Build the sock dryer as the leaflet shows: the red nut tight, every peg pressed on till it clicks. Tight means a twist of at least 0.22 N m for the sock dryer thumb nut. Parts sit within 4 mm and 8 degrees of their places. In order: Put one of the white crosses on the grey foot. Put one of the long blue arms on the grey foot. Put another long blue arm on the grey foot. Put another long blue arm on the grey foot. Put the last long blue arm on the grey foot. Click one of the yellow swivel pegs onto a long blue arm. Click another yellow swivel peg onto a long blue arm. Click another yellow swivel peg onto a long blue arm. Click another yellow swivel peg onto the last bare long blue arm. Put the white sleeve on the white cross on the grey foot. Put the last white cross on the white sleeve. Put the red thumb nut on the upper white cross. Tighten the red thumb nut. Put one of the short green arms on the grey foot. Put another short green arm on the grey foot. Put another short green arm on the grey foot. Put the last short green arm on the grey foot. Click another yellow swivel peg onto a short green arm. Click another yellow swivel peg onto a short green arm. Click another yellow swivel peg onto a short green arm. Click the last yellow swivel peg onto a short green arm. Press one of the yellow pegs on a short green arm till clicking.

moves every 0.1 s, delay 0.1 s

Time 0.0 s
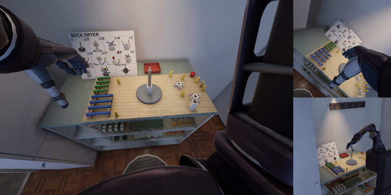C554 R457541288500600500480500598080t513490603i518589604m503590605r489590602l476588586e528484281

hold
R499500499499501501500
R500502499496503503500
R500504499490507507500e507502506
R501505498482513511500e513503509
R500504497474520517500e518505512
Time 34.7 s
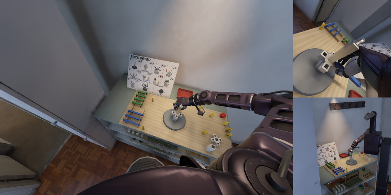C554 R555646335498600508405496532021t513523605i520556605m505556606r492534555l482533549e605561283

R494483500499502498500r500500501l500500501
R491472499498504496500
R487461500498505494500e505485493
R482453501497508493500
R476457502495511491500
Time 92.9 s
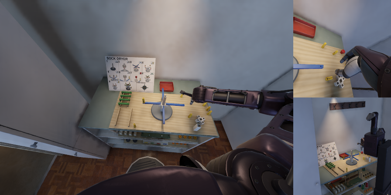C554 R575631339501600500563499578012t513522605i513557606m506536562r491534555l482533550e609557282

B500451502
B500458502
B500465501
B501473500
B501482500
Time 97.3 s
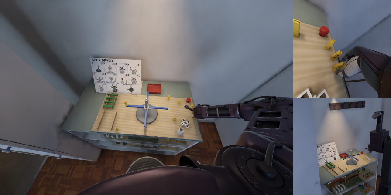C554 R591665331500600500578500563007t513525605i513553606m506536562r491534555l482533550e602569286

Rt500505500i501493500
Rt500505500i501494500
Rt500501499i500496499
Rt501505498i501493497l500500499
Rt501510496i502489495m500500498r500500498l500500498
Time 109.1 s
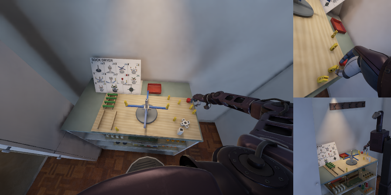C554 R589659351500600500447500585012t513522604i513557606m505536562r492534556l482533550e603572283

R499517499e493519500
R499511499e495515498
R499506499
hold
hold
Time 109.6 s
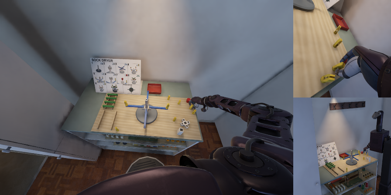C554 R590665351500600499447500585012t513522604i513557606m505536562r492534556l482533550e601578282

hold
Rt500505500i500494500
hold
Ri501494500
Rt500504500i501493500
Rt500504500i501494500
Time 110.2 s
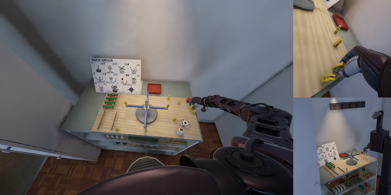C554 R590665351500600500447500585004t513526604i513551606m505536562r492534556l482533550e601578282

Rt500504500i501493499
Rt500503499
Rt501508497i501491496m500500498r500500498l500501498
Rt501513496i502488495m500500497l501500498
Rt501513496r500500497l501500498
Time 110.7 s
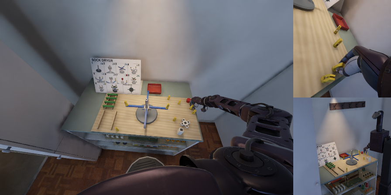C554 R590665351500600500447500585002t513527604i514547605m505536561r492534554l482533549e601578282

Rt501513496i502488496m500500497l501500498
R498499499r500500498
R494496500500499500500t502513496m500500497r500500498l500500498
R489491502500497500500
R480482505500494500500m500500497r500500498l500500498
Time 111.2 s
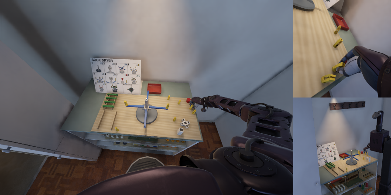C554 R588664351500600500446500584001t512528604i514547606m505537557r492534551l483533546e601577283

R470474507500491500500
R461468510500488500500m500500498r500500498l500501498
R454466512500486501500
R449469513499484501500m500501498r500501498
R446474513499484501500
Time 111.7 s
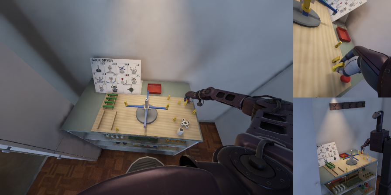C554 R572651356499600500432500573001t512528604i514548606m505537554r492533549l482534544e600570288

R443478514499483500500
R441481515500482500500e476498528
R441483515500482501500t503512496r499501499l500501499e472499529
R441483515500482501500
R441484514499482501500
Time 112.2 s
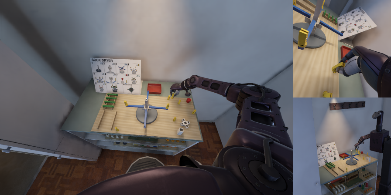C554 R541640364499600498411500546002t513528604i514548606m505538553r492535547l482535543e588569301

R442485514499483500500
R442487514500483500500
R441488515500482501500
R447491513500484501500
R454494511500486500500
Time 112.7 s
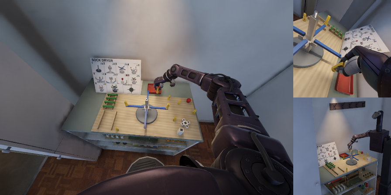C554 R513634371498600497402499518002t514528604i514548606m505538553r491535547l482535543e564572314

R468497507500490499500
R479498504500494500500
R490499501
R497500499501499500500
R500500499
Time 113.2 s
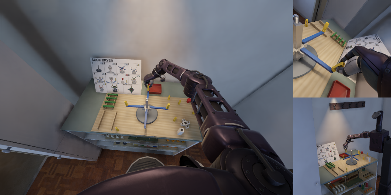C554 R503634374499600497400499508002t514528604i514548606m505538553r491535547l482535543e551573317

hold
hold
hold
hold
R500499498500501501500
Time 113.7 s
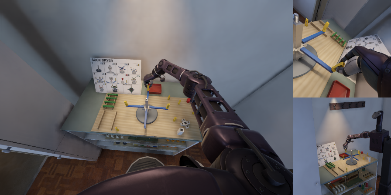C554 R503634374499600497400499508002t514528604i514548606m505538553r491535547l482535543e551573317

R500500498500501502500
R501501498500501503500
R500502499500501503500
R500503499500501503500
R499504499
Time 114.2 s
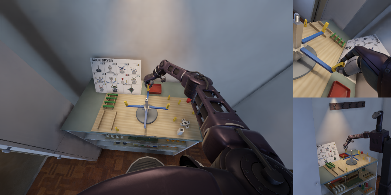C554 R504635374495600497401495510002t514528604i514548606m505538553r491535547l482535543e552574316

R499505498
R499506498
R499506499
R499505500
R499505500
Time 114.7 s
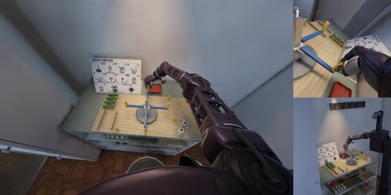C554 R503637374494600497401494510002t514528604i514548606m505538553r491535547l482535543e550576316

R499506500
R499506500
R500506500
R499507500
R499507500
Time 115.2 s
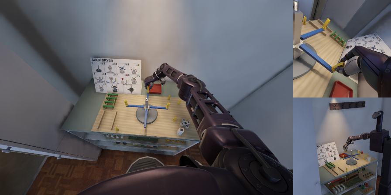C554 R504640375494600497401494510001t514528604i514548606m505538553r491535547l482535543e545577316

R499508499
R499508499
R500509499
R500509499
R499509498e474502498
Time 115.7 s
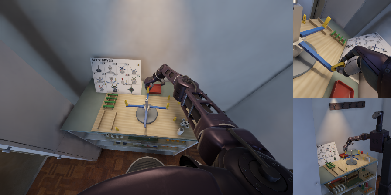C554 R504643376494600497401494510001t514529604i514548606m505538553r491535547l482535543e539578316

R499500499e503500500
Re514501500
hold
hold
hold
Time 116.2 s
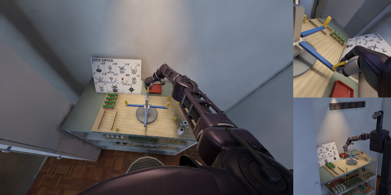C554 R503642376494600497401494510001t514528604i514548606m505538553r491535547l482535543e539578317

hold
R499500498
R499496497
R500493497
R500493498t500511497i502487495r500501500
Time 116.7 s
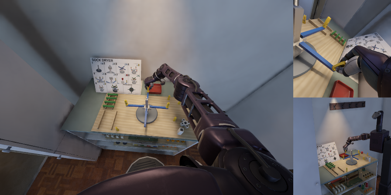C554 R503640375494600497401494509002t514528604i514548606m505538553r491535547l482535543e545577317

R499495499
hold
R499498499
hold
hold
Rt500506498i500493497
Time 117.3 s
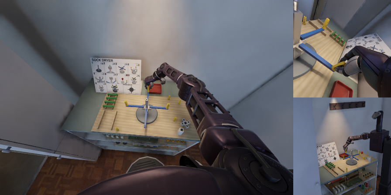C554 R504639375494600497401494510002t514528604i515547606m505538553r491536547l482535543e547577316

Rt500499500i500499500
Rt500498500i500502500
Rt500496500i500504500
Rt499493500i499510499m500499502r500500501l500500501
R499499498m500500505r500499504l500498504
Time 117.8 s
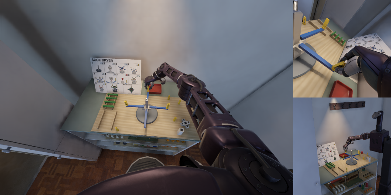C554 R504639375494600497401494510007t514524605i515550606m505538553r491536547l482535543e547577316

Rt499498500i499505500m500500505r500499503l500499503
Rt499501500i499501500m500500505r500499505l501498503
Ri499499500m500500504r500500503l501499504
Rm500499503
R499496499m500500503r500500502
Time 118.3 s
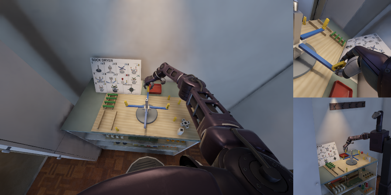C554 R504639375494600497401494510013t513521605i513557606m505537560r492535553l482532548e547577316

R499491499
R501482497l500500501
R503474495r500499501
R509469489
R516470481500499500500
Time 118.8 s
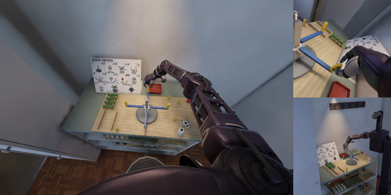C554 R505631374494600497401495510013t513521605i513557605m505537562r492534555l482532550e557572316

R526477472501498499500
R534486463501497499500e557487479
R539494457500497499500e557490472
R541497454500497499500e554490468
R542499454500497499500
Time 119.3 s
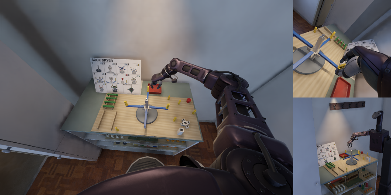C554 R522623356496600499400496506013t513521605i513557605m505537562r492534555l482532550e583567305

R542499454500497499500
R542502455500497499500
R540505457500497498500
R536514461
R531525466500498499500
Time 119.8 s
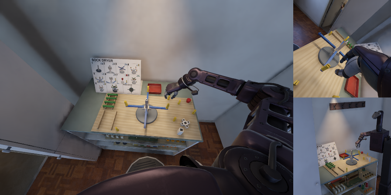C554 R540624337498600500400498502013t513521605i513557605m505537562r492534555l482532550e603563287

R524538473500498499500
R519549479
R513551485e498513499
R509547489500499499500
R506536493
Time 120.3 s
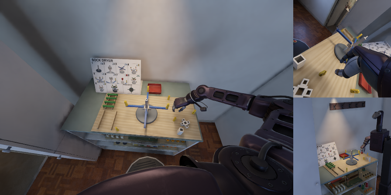C554 R551645326499600500400499500013t513521605i513557605m505537562r492534555l482532550e604568282

R503524495
R501513498
R500505499
hold
hold
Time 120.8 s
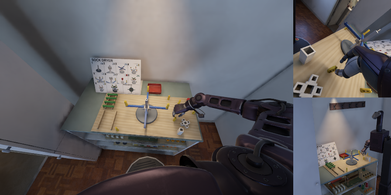C554 R553654325500600500400500499013t513521605i513557605m505537562r492534555l482532550e603571283

R499503499
R498507500
R498514500500501500500
R498518500
R499520499
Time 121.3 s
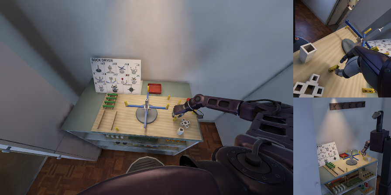C554 R552660325500600500400500500013t513521605i513557605m505537562r492534555l482532550e602574284

R499517500
R499512500
R498506500
R499502499
hold
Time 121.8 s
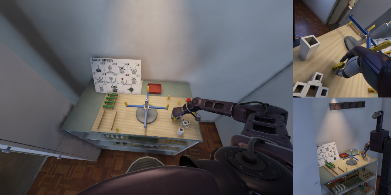C554 R552665325500600500400500500013t513521605i513557605m505537562r492534555l482532550e600578284

hold
Rt500505500i500495500
hold
Rt500505500i500495500
Rt499505500i500494500
Rt499505500i500494500
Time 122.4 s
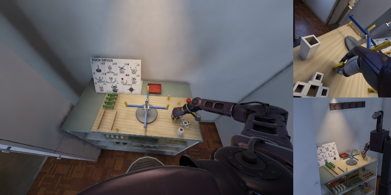C554 R552665325500600500400500500004t513527605i513551606m505537562r492534555l482532550e600577284

Rt500505500i501494500
Rt501504498i501495498
Rt501508497i501491496m500500498r500500499l500501498
Rt502513495i502487494m500500497r500500497l501500498
Ri502489496l501500498
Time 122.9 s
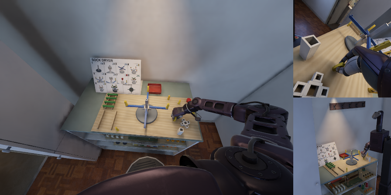C554 R552665325500600500400500500001t513528604i513548605m505537560r492534553l482533548e600577284

Ri502489496m500500497l501500498
Rr500500498l500500498
Rt501512496m500500497r500500498l500500498
hold
Rm500500497r500500498l500500498
hold
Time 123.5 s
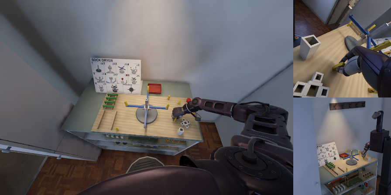C554 R552665325500600500400500500001t513529604i514548605m505537556r492533550l482533545e600577284

hold
Rm500500498r500501498l500501499
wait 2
R498495499500500499500
R497489498500500498500
R494479497500500497500
R490470496500500496500m500501499r500501499l500501499
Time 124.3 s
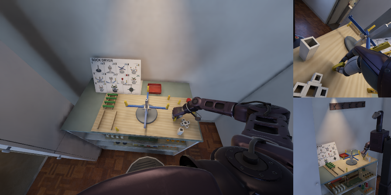C554 R552662324501600500400501500001t513529604i514548605m505537554r492534548l482534544e601575284

R485460494500501494500e509474499
R480454493500501492500
R472455490500501490500
R465462486500501489500
R456473483500502488500
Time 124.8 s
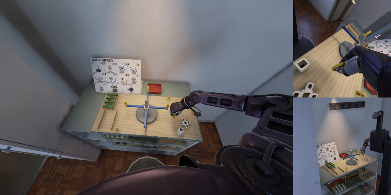C554 R541641320516599501401516501002t513529604i514548605m505538553r492535547l482535543e603564286

R449481481500503489500
R444488479500503493500
R443492478501503499500
R444495477501502507500
R448495478501502514500
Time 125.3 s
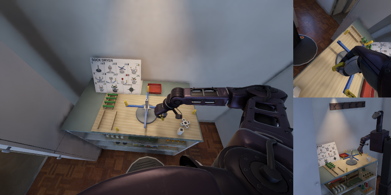C554 R518635311525597501403525505002t513529604i514548605m505538553r492535547l482535543e591570298

R457496480501502516500e489514505
R466497484502502516500
R476499488502501513500
R484499492501500509500
R492500496500500505500
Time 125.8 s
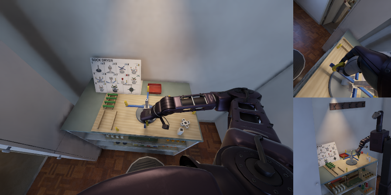C554 R500633303502600503400501508002t513529604i514548605m505538553r492535547l482535543e587576300

hold
hold
Rt503512496r499501500
hold
hold
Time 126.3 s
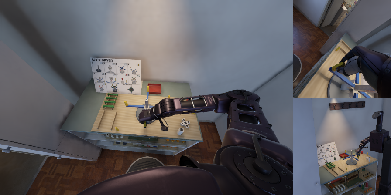C554 R499633303499600503400498508002t513529604i514548605m505538553r492536547l482535543e587577299

hold
hold
R498501499501501500500
R498502499501502500500
R498503499501503501500
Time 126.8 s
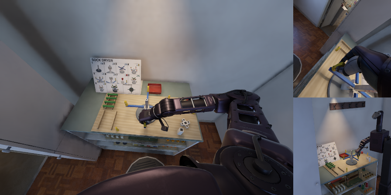C554 R498634303499600504400498509002t514529604i514548605m505538553r491536547l482535543e587577299

R498504500501503501500
R499505500t500512496
R499505500
R499506499
R499506498
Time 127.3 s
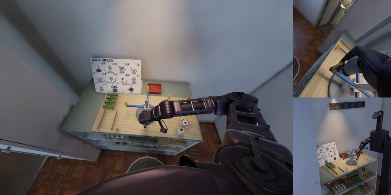C554 R498636303498600505401497512002t513529604i514548605m505538553r491536547l482535543e587579298

R499506498
R499506499
R499506499
R499506498
R499506498
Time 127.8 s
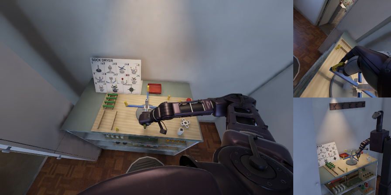C554 R498639303498600505401497512001t513529604i514548605m505538553r491536547l482535543e587581297

R499507498
R499507498
R499508499
R499508499
R499509499
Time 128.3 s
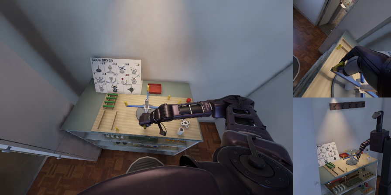C554 R498642302498600505401497512001t513529604i514548605m505538553r491536547l482535543e587583297

R499509499
R500509500
R499500500
R499500502
R499501502
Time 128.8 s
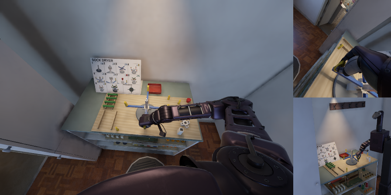C554 R498642302497600505401497512001t513529604i514548605m505538553r491536547l482535543e586583297

hold
hold
hold
R500504502
R500501503
R500497503
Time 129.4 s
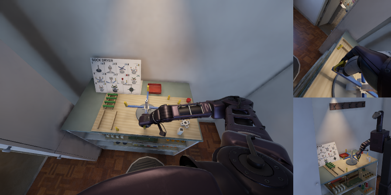C554 R498642302497600505401497512001t513529604i514548605m505538553r491536547l482535543e587583297

R500495503
R499495501
R499496500
hold
hold
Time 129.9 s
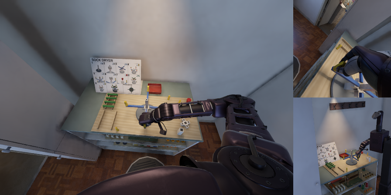C554 R498639303498600505401497512002t513529604i513548605m505538553r491536547l482535543e587581297

hold
Rt501509497i501491497
Rt500503499i500497499
Rt500499500i500501500
Rt500497500i500503500
Rt500495500i500505500
Rt500493500i499508500m500498503r500500501l500500502
Rt500496500i499506500m500497505r500498505l500499503
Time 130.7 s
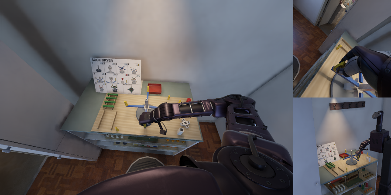C554 R498639303498600505401497512008t513525604i513553605m505538553r491536547l482535543e587581297

Rm500499504r500499504l501498505
Rm500500503r501498504l500499503
Ri500499500m500500502r501499503l500500502
R499499500i500499500m500500502r500499503l500500501
R499495499m500500502r500500503l501499502
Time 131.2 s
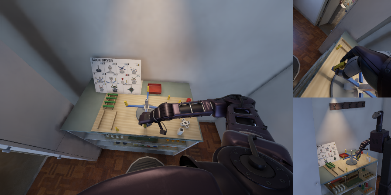C554 R498639303498600505401497512012t512521604i512557605m506536558r492533554l482533548e587581297

R499490499m500500502l501499502
R500482499500499499500m500500502
R502475500500498497500m500500502
R507471499499494494500
R512473499499490490500
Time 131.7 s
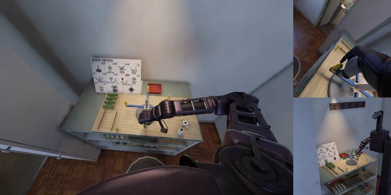C554 R499631303500600505400500510012t512521604i512557605m506536561r492534556l482532550e588575299

R519481499499484486500m500501501
R525491498500480484500
R532502498501475485500
R538511497502471487500
R543517497501468492500
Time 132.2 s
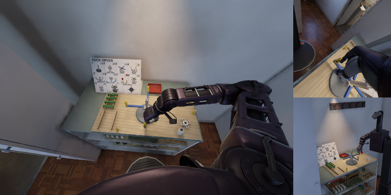C554 R512626302521597509405522478012t512521604i513557605m506536562r492534556l482532550e590566300

R545520497499467497500
R547522498497467501500
R546522498496467503500
R546521499494466505500
R544521499492467506500
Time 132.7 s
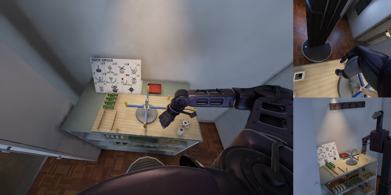C554 R535636302514598517432522430012t512521604i513557605m506536562r492534556l482532550e600564290

R542521500490468505500
R538521500490471504500e499502501
R531519500491476503500
R523516501493482502500
R515513500495488500500e493503508
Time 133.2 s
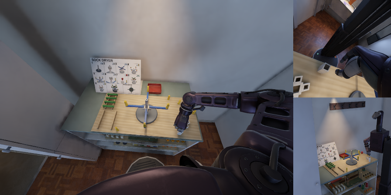C554 R554647301499600503474502404012t512521604i513557605m506536562r492534556l482532550e600566289

R508509500497493499500e494499508
R503504500
hold
hold
hold
